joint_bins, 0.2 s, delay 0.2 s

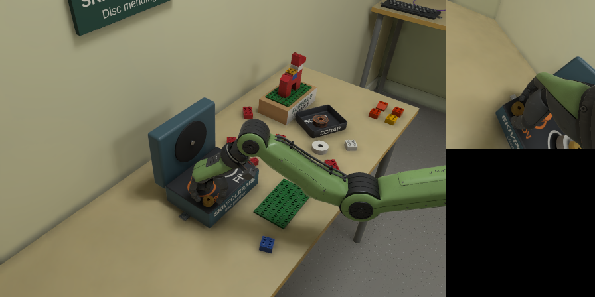R joints 60 -9 61 -85 -7, 729 -54 82, 0 0 -100, 97 24 0, 24, tips 15 20 124, 15 74 125, 6 44 74, -10 40 66. Torso joints 535. Base. Camera 451 597 848, 26 -72 -65, -94 -35 0

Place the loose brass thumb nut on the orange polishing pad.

128 128 128 128 128 40 128 129 128 128 126 128 128 128 128 128 128 128 128 128 128 128
